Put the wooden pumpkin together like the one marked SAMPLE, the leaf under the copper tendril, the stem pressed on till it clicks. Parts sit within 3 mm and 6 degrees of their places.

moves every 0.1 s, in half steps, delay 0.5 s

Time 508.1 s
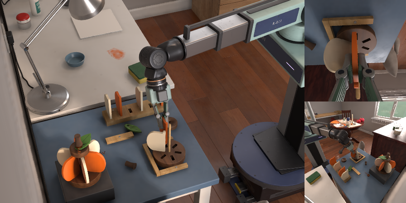C542 R506780527514591460594500533007e519729563

R500506500500496500500
R502510499
R500512500
R500516500
R500518500
R500520500
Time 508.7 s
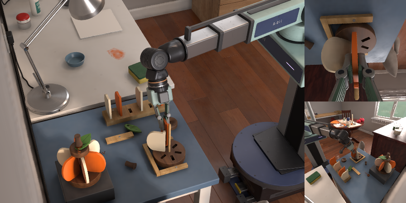C542 R507780526515591460594500534007e519730563

R500520500
hold
R500508500
hold
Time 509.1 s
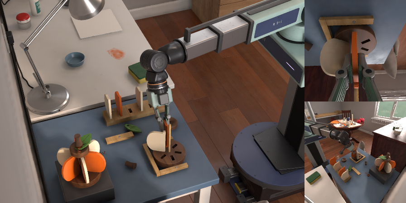C542 R507782526515591460594500535007e519731563

hold
R500502500502500499519
hold
hold
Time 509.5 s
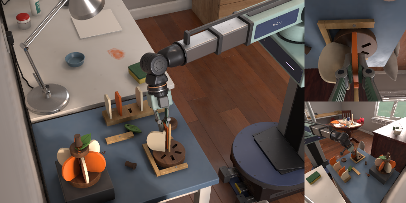C542 R507785526515590460594500535007e519734563

hold
hold
R500500500
hold
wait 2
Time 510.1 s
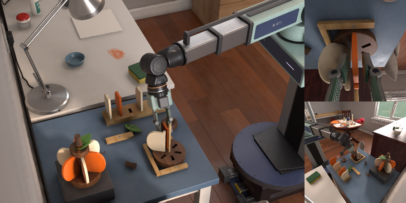C542 R507785526515591461594499535026e519734562

hold
R495494513497500500500
R488486532493500497500
R474470564488500496500
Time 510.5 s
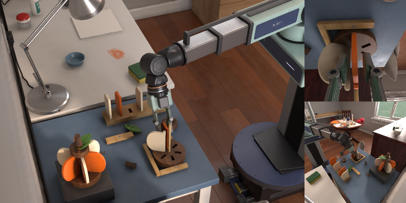C542 R507785526515591461594499535026e519734562

R462456592484500494500
R452446614481500494500
R447442623481500494500
R442442626481500494500
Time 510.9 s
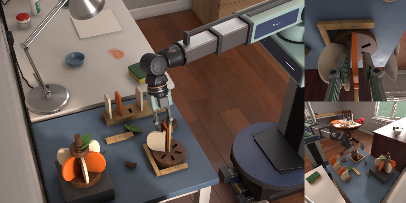C542 R506785526516591461594499535026e519734563

R439446626481500494500
R436464628480502492500
R437486630477502492500
R440516627474502491500
